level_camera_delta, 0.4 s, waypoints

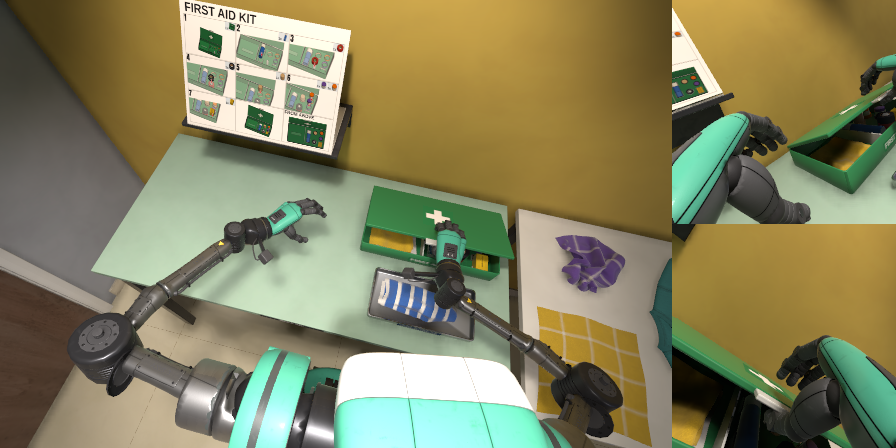R 340 857 438, 13 81 57, 19 -59 79, 37, tips 15 21 125, 21 73 125, 4 73 125, -13 74 121, -27 76 109. L -22 825 448, 63 77 14, -53 55 -64, 73, tips 15 -2 125, 21 -90 125, 4 -90 125, -13 -92 122, -28 -92 108. Base. Camera 1019, 5 87 48, 100 -5 0

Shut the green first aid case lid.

R497528489501500500499t499501500i500500500m500500500r500500500l500500500 L500500500500500500499t500500500i500500500m500500500r500500500l500499500 B500500500
